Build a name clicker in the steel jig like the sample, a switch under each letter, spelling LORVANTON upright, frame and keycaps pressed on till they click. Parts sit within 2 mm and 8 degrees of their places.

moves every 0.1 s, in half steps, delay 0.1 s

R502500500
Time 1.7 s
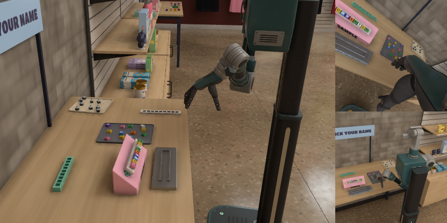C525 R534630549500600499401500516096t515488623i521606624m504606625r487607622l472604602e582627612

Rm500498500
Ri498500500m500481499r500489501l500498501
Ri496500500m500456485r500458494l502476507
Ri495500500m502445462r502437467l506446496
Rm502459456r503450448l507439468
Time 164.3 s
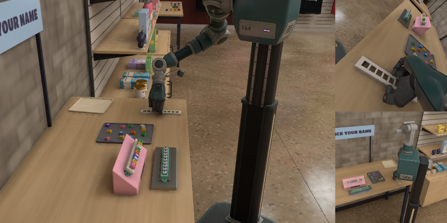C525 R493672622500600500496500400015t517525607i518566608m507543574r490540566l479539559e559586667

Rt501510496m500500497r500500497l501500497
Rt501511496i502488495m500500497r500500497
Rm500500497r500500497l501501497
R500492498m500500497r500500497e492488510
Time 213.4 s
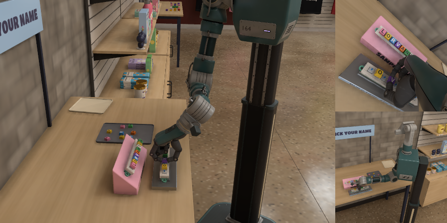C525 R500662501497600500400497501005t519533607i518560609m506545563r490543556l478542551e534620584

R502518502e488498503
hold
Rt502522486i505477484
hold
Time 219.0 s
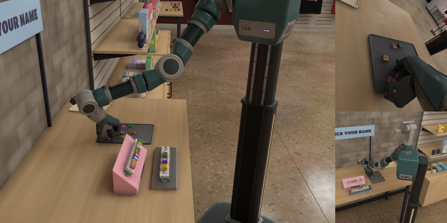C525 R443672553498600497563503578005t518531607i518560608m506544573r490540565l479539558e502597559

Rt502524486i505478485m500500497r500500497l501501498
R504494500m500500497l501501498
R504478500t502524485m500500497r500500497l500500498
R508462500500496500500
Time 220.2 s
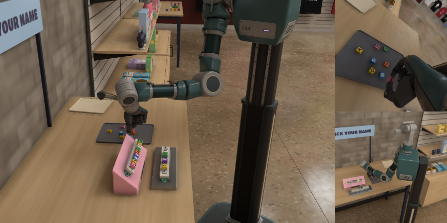C525 R471660550500600496515504599005t518532607i518560609m506544563r490541557l478541551e542614563

R599488435500416500500r500502499e552524579
R590490424500416500500e518520573
R576492414500416498500e481516561
R565492405500416498500e446512545
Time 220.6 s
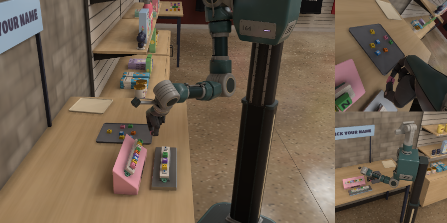C525 R490656538501600497460503591005t518532607i518560609m506545563r490543556l478542551e554620579

R549494394500418498500e425504522
R538498386500418500500e432496495
R524500379500420500500e447490469
R514504377498424498500e458486456
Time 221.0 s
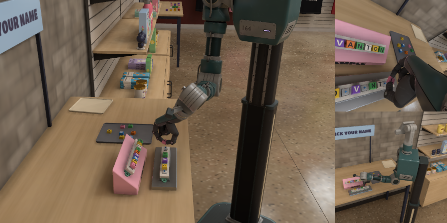C525 R501655517503600499417503555005t518532607i518560609m506545563r490543556l478542551e542621583

R500506382498434498500e458484450
R491510395498446500500
R488516421498462500500
R489518447498474500500
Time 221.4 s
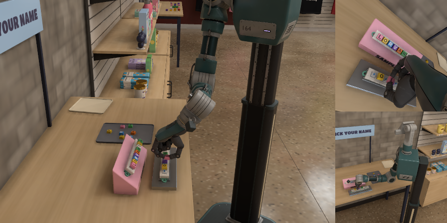C525 R502657494504600500401504512005t518532607i518560609m506545563r490543556l478542551e535618574

R493512474
R496504490
hold
hold
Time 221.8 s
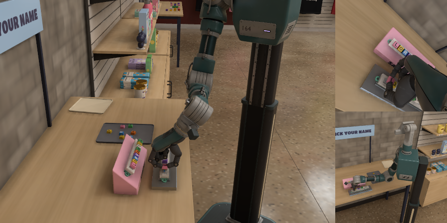C525 R500659487504600500400504501005t518532607i518560609m506545563r490543556l478542551e532616570

hold
hold
hold
R502500500
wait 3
R502500498498498500500
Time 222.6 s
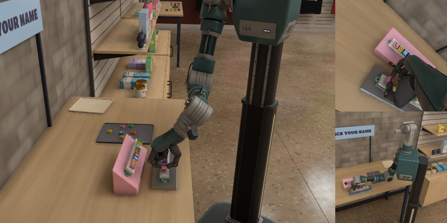C525 R500659487504600500400504501005t518532607i518560609m506545563r490543556l478542551e532616570

R502504498
R502506500
R502508500
R502510500
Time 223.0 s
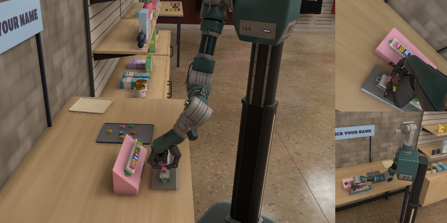C525 R500660487504600499400504500005t518532607i518560609m506545563r490543556l478542551e532616571

R504510500
R504510502
R502510500
R502514502
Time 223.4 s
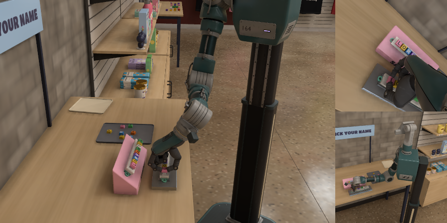C525 R500662486504600499400504500005t518532607i518560609m506545563r490543556l478542551e533616571

R502516502
R502518502
Rt501523485
hold
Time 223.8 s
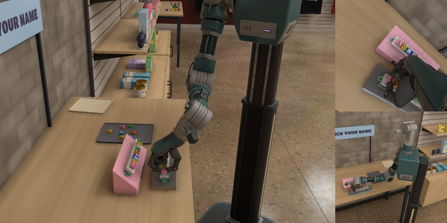C525 R500663486504600498400504500006t518532607i518560609m506545563r490543556l478542551e533616570

hold
R502510502t500513494i502487494
R502506502t501500500i500499500
R502502502t500499500i500501500
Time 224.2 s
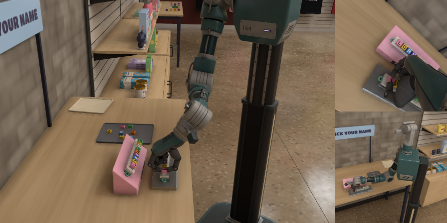C525 R500663486504600499400504500006t518532607i518560609m506545563r490543556l478542551e533616570

R502500502t500498500i500502500
R504496502t500497500i500503500
R504490502t500496500i500503500
R504466502i500504500m500500502r500499501l500499501
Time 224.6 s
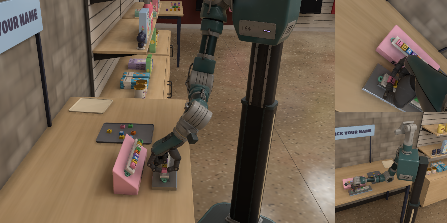C525 R500663486504600499400504500009t518529607i518563609m506545563r490543556l478542551e533616571

R502440504t499500500i499502499m500499506r500499502
R503434524500512500500m500500506r500498506l501498505e496500504
R503446552500530498500m500500506r500499504l501499504e503504514
R499466592500554498500m500500505r500499506
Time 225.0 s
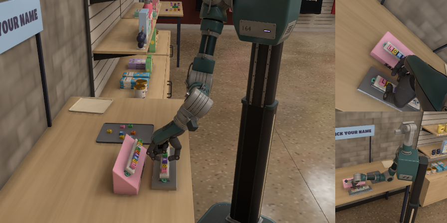C525 R500652489504600499400504505011t518528607i517565608m506544569r490541560l478540554e532616571

R492480620500572498500m500499504r500499505l501499503
R483496637500582498500m500500502
R473504637500586498500m500500502l500499502e571514528
R463512634500588498500l500500502e590506506
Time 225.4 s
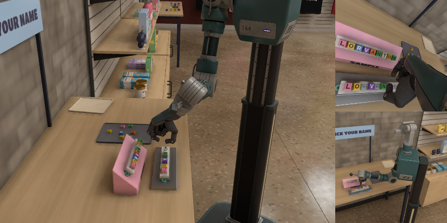C525 R497649513505600495414506551011t517529607i517565608m506544573r491540565l479539558e538619579

R459518632500588496500e587498486
R452522630500588498500i500499500e555494481
R444528627500588500500e523494475
R434532623500586500500e493494474
